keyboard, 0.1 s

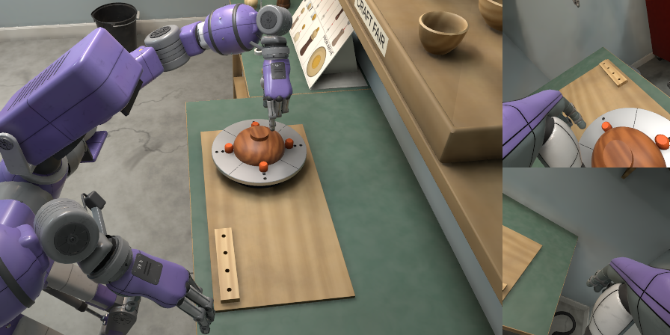R -123 687 403, 0 100 0, 100 0 -9, 96, tips 15 -12 123, 21 106 124, 4 106 125, -13 107 122. L 48 771 985, -5 100 6, -16 -7 99, 47, tips 15 -4 124, 15 -89 125, 6 -43 74, -10 -40 65. Base. Camera 949, 0 70 72, 100 0 0

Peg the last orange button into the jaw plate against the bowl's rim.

L> a9 r2 s2
